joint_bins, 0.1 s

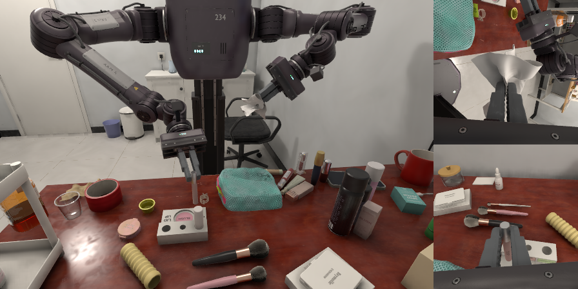R joints 87 40 -135 116 30 -57 -91, 538 -71 139, 87 23 -43, 26 -97 0, 12. L joints 102 82 -105 132 -45 29 -30, 365 119 260, 0 -77 -64, -1 -64 77, 3. Torso joints 712. Base. Camera 960 -52 428, -89 8 -45, 9 100 -1

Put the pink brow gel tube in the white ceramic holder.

120 134 137 123 125 137 123 0 128 128 128 128 128 128 128 13 128 128 128 128
